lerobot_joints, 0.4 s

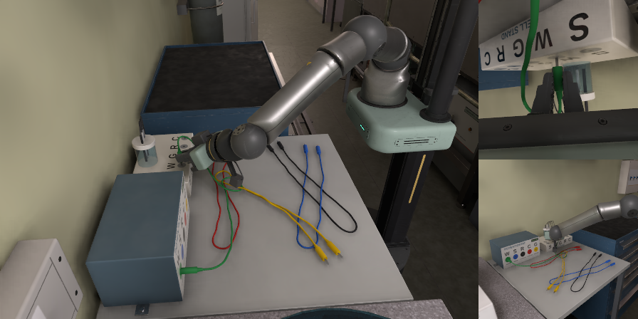R joints -55 64 -27 62 -47 56 -71, 697 337 82, 71 -52 -47, 59 80 0, 10. Torso joints 534. Camera 589 1093 587, -4 -82 -57, -100 7 -3
{"j1.pos": -55.5, "j2.pos": 64.5, "j3.pos": -27.1, "j4.pos": 61.5, "j5.pos": -46.6, "j6.pos": 55.6, "j7.pos": -71.1, "grip.pos": 9, "t1.pos": 533.9}

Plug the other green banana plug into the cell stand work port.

{"j1.pos": -55.4, "j2.pos": 65.2, "j3.pos": -26.9, "j4.pos": 61.2, "j5.pos": -46.5, "j6.pos": 55.4, "j7.pos": -70.8, "grip.pos": 0, "t1.pos": 533.8}
